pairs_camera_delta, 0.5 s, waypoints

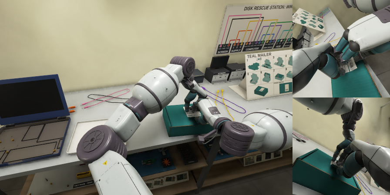R 247 79 693, -3 27 96, -8 -96 27, 23, tips 22 35 153, 29 79 155, 6 79 154. L 232 60 747, -16 83 54, -95 1 -31, 13, tips 21 -41 153, 30 -73 154, 6 -75 154. Base. Camera 586, -2 -81 -58

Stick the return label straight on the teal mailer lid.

R: position x=+0 y=+3 z=-8 rotation rx=-8.2 ry=+0.4 rz=-0.7 grip=-2 thumb thumb_x=-1 thumb_y=+2 thumb_z=+0 index index_x=+0 index_y=+0 index_z=+0 middle middle_x=+0 middle_y=-1 middle_z=+0 | L: position x=-2 y=+15 z=+12 rotation rx=-0.7 ry=-0.8 rz=+0.5 grip=+19 thumb thumb_x=+0 thumb_y=+0 thumb_z=+0 index index_x=+1 index_y=-27 index_z=+4 middle middle_x=-1 middle_y=-10 middle_z=+5 | base forward=+0 left=+0 turn_left=+0.0
